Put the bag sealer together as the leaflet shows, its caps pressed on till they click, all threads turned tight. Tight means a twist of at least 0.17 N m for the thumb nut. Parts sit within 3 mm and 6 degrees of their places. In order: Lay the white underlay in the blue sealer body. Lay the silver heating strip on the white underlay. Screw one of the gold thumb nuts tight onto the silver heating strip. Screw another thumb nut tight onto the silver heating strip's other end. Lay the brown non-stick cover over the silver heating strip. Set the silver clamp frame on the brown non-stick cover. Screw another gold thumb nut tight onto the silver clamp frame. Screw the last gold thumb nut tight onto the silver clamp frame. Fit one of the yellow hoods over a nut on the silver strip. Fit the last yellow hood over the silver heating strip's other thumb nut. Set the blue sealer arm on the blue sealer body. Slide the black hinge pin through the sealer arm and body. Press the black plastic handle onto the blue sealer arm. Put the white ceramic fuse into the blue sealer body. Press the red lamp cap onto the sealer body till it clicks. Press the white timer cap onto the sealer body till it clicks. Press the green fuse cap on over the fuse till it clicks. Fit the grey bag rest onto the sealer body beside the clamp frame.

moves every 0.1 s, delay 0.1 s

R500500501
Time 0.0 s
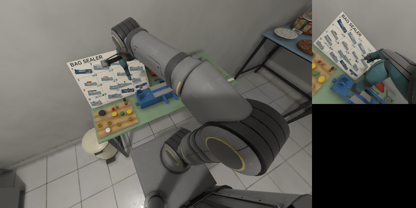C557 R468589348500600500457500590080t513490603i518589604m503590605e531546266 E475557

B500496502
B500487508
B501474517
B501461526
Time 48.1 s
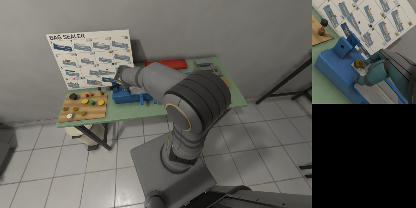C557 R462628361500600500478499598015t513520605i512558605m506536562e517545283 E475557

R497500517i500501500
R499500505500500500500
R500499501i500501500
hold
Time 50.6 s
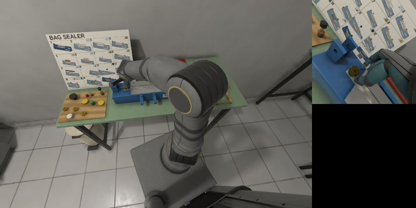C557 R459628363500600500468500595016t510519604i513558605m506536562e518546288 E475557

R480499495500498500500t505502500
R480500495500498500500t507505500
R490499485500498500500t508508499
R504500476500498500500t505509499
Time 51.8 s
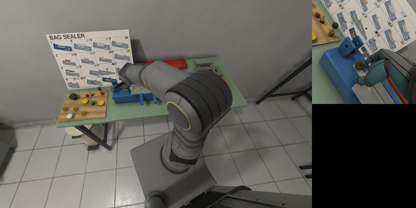C557 R463628359500600500462500592015t513520604i512559605m506536562e517545280 E475557

R487500521i500498500
R484500508i500501500
R484499496
R483499493
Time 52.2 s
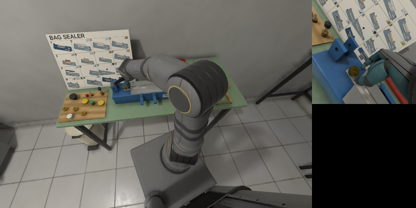C557 R459628364500600499462501592016t510518604i512558605m506536562e518546288 E475557

R481500494e501502510
R480500494t507505500
R491499485t507508500
R504499476t505509500
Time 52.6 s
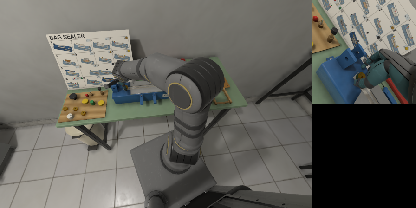C557 R453628361500600500462500592018t512516605i512559605m506536562e518547290 E475557

R515499480t500503500
R517500494t498500500
R516500506500500500500t498498500
R518501509
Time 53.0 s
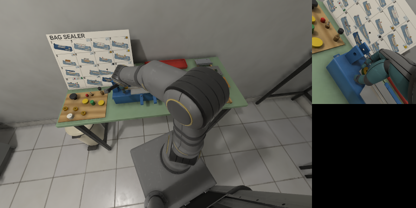C557 R456627356500600500461500592014t513521604i513560605m506536562e517545281 E475557

R522501508i499498500
R522501507
R510500515i500491499
R497500524i501492499
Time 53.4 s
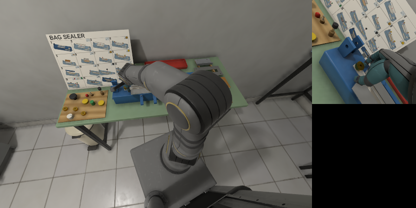C557 R462628358500600500462500592016t513520605i512562606m505536562e517545280 E475557

R487500521i500498500
R484500508i500501500
R484499496
R483499493i500501500
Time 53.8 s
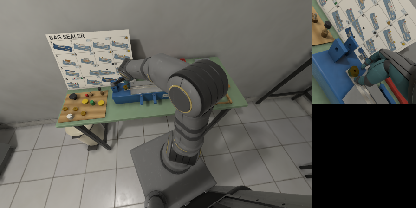C557 R458628363500600500462500592017t508518604i513558605m506536562e518546288 E475557

R481500494t505502500
R480500494t507505500
R491500485t508509499
R505499476t505509499
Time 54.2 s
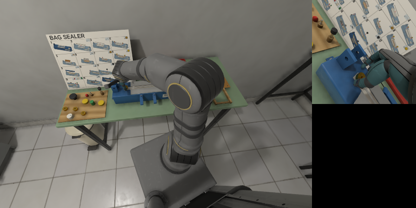C557 R453628361500600500462500592018t512517605i513559605m505536562e517546290 E475557

R515499480t500502500
R517500494t498499500
R516501506
R517500509
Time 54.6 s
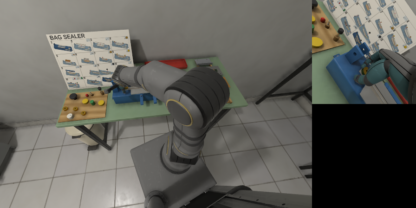C557 R456628356500600501461499592014t514521604i514560605m505536562e517545281 E475557

R515500507
Ri499494499
R504500501500501500500i499491499
Ri500490499
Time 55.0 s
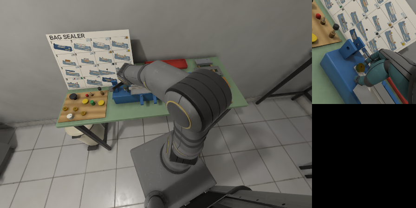C557 R460628358500600500462500592018t513520604i513565606m505536562e517545280 E475557

Ri500489499
R501500499i501489499
Ri501489498
Ri502488498
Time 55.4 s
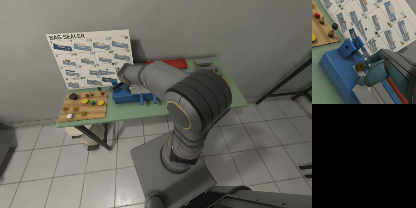C557 R460628358500600501462499593017t513520604i511563606m506536562e517545280 E475557

Ri502487498
R504500499i502487498
R510501500i502486497
R510501507
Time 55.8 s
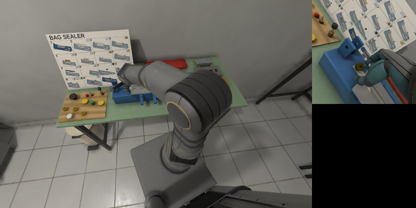C557 R461628358500600501462499593016t513520604i512562606m506536562e517545279 E475557

R500500520i502488497
R490500524
R485500515i500504501
R484500500i499509502
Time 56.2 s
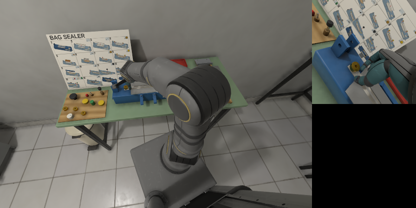C557 R460628364500600500462500593011t513519604i514550603m506536562e518546287 E475557

R484499493500500500500i499509502
R481500493
R479500496t506503501
R485500490t508507500
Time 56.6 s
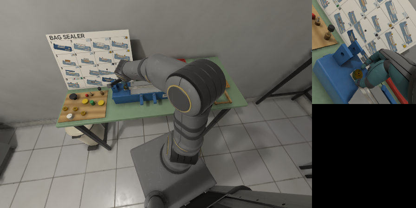C557 R455628362500600500462500593021t507513604i513558605m506536562e517546290 E475557

R498499479t508510500
R511499476t502505499
R516499487t499500500
R516500502
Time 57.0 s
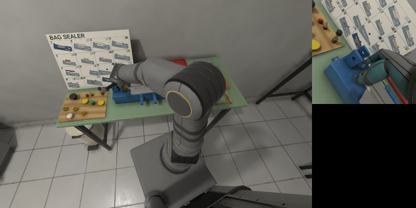C557 R455628356500600500462500593013t515521604i513558605m506536562e517545282 E475557

R516500509
R521501509t499499500
R525501506i498498500
R519501511i498494500
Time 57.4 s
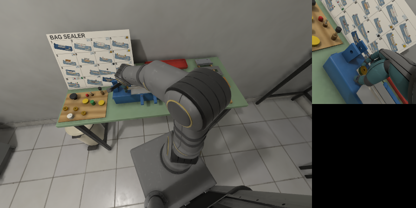C557 R460628358500600500461500592019t513520605i514566606m505536562e517545280 E475557

R503500521i499491500
R491500525i500496500
R485500515i500499500
R484500500
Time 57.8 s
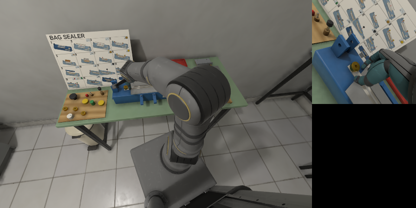C557 R460628364500600500462500593015t513519604i512558606m506536562e518546287 E475557

R484499493
R482499493
R479499495t506503500
R483500494t508507500
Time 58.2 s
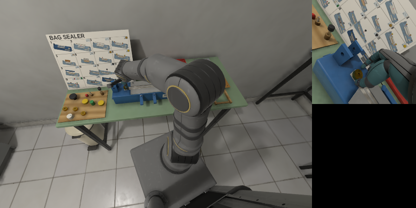C557 R454628362500600500462500592022t509513605i512559606m506536562e517546289 E475557

R493500490t507509499
R507500489t502505500
R517499496t499501500
R519500502499494500500t498499500
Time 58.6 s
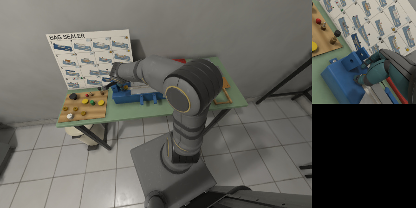C557 R454628359500600500462500593014t515521604i512559606m506536562e517546286 E475557

R513500504499482500500
R506500502500472500500
R502500502500466500500i500500499
R501500502500462500500
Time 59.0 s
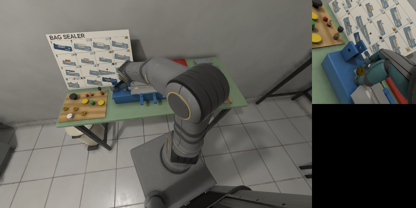C557 R458628359500600500439501579015t513520604i512559606m506536562e518546285 E475557

R500500502500458500500e514504524
R499499501501456501500
R500498501501467501500
R500498501500481501500
